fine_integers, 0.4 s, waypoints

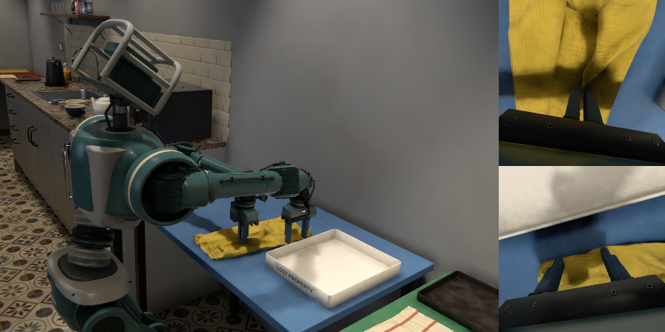R 588 -119 816, 1 1 -100, -100 2 -1, 64. L 410 -50 824, 0 1 -100, -11 -99 -1, 7. Base. Camera -388 -1090 1507, 58 75 -31, 80 -60 5
58826,-11903,81620,-21908,22349,57,6370,40982,-5045,82426,-31223,1791,27,703,0,0,0

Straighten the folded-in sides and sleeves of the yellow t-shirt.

58797,-11922,80930,-21949,22378,68,6375,41196,-3310,82617,-31213,1786,50,3303,0,-9,0
